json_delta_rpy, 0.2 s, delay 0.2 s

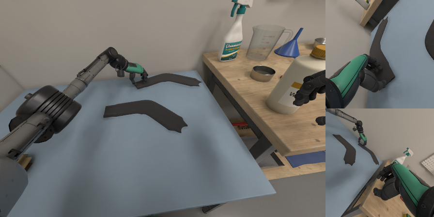R 411 -213 1032, 22 15 -96, 79 55 26, 30, tips 15 24 124, 21 69 125, 4 69 125, -13 70 122, -28 72 109. L 744 318 822, 20 10 -97, -62 79 -5, 36, tips 15 -21 124, 21 -72 126, 4 -73 125, -13 -73 121, -28 -74 109. Base. Head 14 33. Camera 180 22 1217, 68 20 -71, 24 -97 -5

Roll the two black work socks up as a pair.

{"left": {"position": {"x": 0.2, "y": 0.1, "z": -2.8}}}
